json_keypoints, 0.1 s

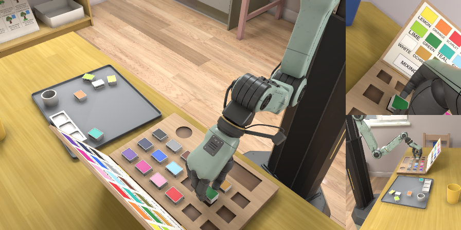R 563 208 925, 0 -1 -100, 98 21 0, 13, tips 19 33 149, 21 77 150, 8 53 78, -13 50 69. Base. Camera 865 564 1607, -36 -64 -68, -87 49 0
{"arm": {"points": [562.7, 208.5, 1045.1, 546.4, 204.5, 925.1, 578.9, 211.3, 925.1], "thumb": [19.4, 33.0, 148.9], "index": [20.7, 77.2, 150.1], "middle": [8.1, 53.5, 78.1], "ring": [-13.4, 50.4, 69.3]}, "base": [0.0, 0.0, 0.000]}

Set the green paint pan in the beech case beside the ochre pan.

{"arm": {"points": [562.9, 207.9, 1043.0, 552.9, 206.0, 923.0, 572.4, 210.1, 923.0], "thumb": [20.4, 40.5, 146.8], "index": [21.6, 70.2, 148.5], "middle": [8.1, 53.5, 78.0], "ring": [-13.3, 49.7, 69.7]}}
